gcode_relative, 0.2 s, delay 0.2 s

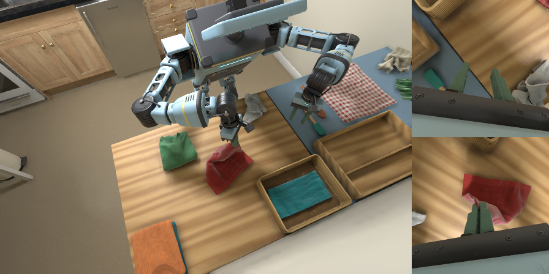R 542 -163 965, 29 11 -95, 67 -73 12, 3. L 532 154 941, 17 -17 -97, -75 -67 -1, 41. Base. Camera 847 -376 1704, -45 13 -88, 36 93 -5

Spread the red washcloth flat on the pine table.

T1 G91 G1 X-15.4 Y15.6 Z-22.9 A-2.2 B0.1 C-0.7 S5.0
